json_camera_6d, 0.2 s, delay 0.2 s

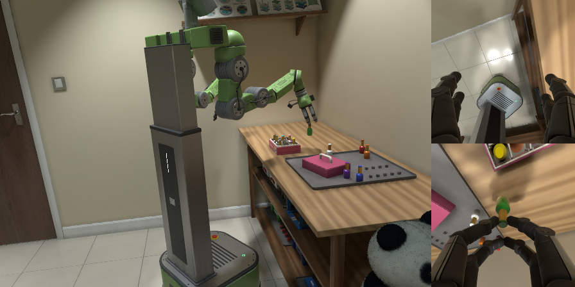R 516 -118 1759, 41 90 16, 26 -29 92, 9, tips 19 -13 147, 18 13 147, -18 7 144, -18 -5 143. L 68 -167 2153, 8 96 27, 97 -1 -24, 126, tips 18 74 147, 18 -74 147, -18 -74 147, -18 74 147. Base. Camera 581, -8 -96 -27
{"right": {"position": [0.516, -0.118, 1.759], "rotation": [-0.875, 0.339, 0.346, 0.255, -0.285, 0.924], "gripper": 0.009, "thumb": [0.019, -0.013, 0.147], "index": [0.018, 0.013, 0.147], "middle": [-0.018, 0.007, 0.144], "ring": [-0.018, -0.005, 0.143]}, "left": {"position": [0.068, -0.167, 2.153], "rotation": [0.230, -0.286, 0.930, 0.970, -0.011, -0.243], "gripper": 0.126, "thumb": [0.018, 0.074, 0.147], "index": [0.018, -0.074, 0.147], "middle": [-0.018, -0.074, 0.147], "ring": [-0.018, 0.074, 0.147]}, "base": [0.000, 0.000, 0.000]}

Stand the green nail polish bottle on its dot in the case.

{"right": {"position": [0.444, -0.132, 1.831], "rotation": [-0.852, 0.309, 0.422, 0.341, -0.283, 0.897], "gripper": 0.000, "thumb": [0.019, -0.002, 0.142], "index": [0.018, -0.003, 0.140], "middle": [-0.018, 0.000, 0.141], "ring": [-0.018, 0.002, 0.140]}, "left": {"position": [0.068, -0.167, 2.153], "rotation": [0.230, -0.286, 0.930, 0.970, -0.011, -0.243], "gripper": 0.126, "thumb": [0.018, 0.074, 0.147], "index": [0.018, -0.074, 0.147], "middle": [-0.018, -0.074, 0.147], "ring": [-0.018, 0.074, 0.147]}, "base": [0.000, 0.000, 0.000]}
